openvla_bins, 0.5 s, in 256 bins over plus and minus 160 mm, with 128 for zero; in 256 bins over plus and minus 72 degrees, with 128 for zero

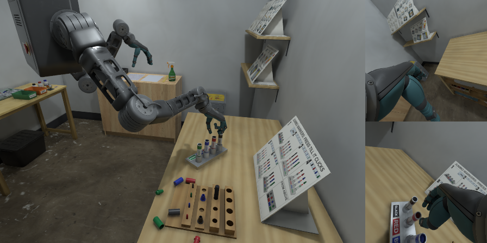R 163 50 1058, -2 90 44, 100 -1 6, 28, tips 15 25 124, 24 68 125, 6 69 125, -10 40 66. L -235 -337 1228, -2 90 44, -76 28 -59, 96, tips 15 12 123, 21 -106 124, 4 -106 125, -13 -107 122. Camera 669, 2 -90 -44

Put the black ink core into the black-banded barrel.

119 154 47 127 149 139 75 128 128 128 128 128 128 128 128 128 128 128 128 128 128 128 128 128 128 255 128 128 128 128 128 128 128 128 128 128 128 128
